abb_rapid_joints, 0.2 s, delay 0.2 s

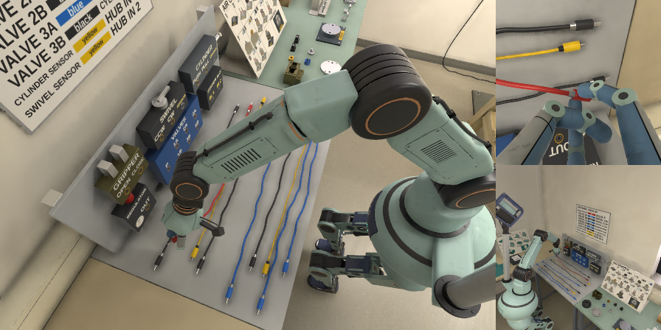R joints -24 34 85 9 35 -38, 544 297 81, 19 26 -95, 55 77 33, 18, tips 0 28 101, 11 1 143, -11 2 143. Torso joints 216. Base. Camera 312 435 787, 17 -49 -86, -94 -34 1
MoveAbsJ [-24.2,34.4,84.9,9.5,35.4,-38.3], vmax, fine, tool0;
g_MoveTo 17.6;
Set_thumb [0.0,27.8,101.4];
Set_index [11.0,1.2,142.8];
Set_middle [-11.4,1.6,143.3];
Set_torso [215.7];
Set_base [0.0,0.0,0.0];

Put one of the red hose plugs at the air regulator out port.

MoveAbsJ [-25.4,31.2,86.5,-0.4,34.5,-12.7], vmax, fine, tool0;
g_MoveTo 14.4;
Set_thumb [0.0,27.7,101.5];
Set_index [-8.7,0.7,131.3];
Set_middle [8.2,-0.2,131.8];
Set_base [0.1,0.0,0.0];
